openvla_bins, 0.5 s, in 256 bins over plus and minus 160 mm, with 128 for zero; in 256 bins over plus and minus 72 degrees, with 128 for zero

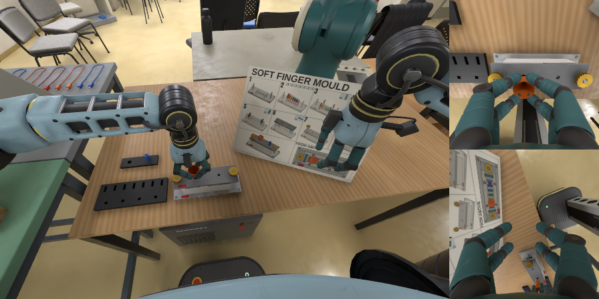R 246 15 406, 0 61 80, -25 77 -59, 36, tips 19 -26 131, 19 26 131, -19 26 131, -19 -26 131. L -88 59 496, 0 61 80, 99 -10 8, 6, tips 19 10 130, 19 -12 130, -19 -12 130, -19 12 130. Base. Camera 538, 0 -61 -79

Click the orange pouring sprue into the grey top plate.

128 128 128 128 128 128 81 128 128 128 128 128 128 128 128 128 128 128 128 128 131 132 128 127 127 0 128 128 128 128 128 128 128 128 128 128 128 128 128 128 128
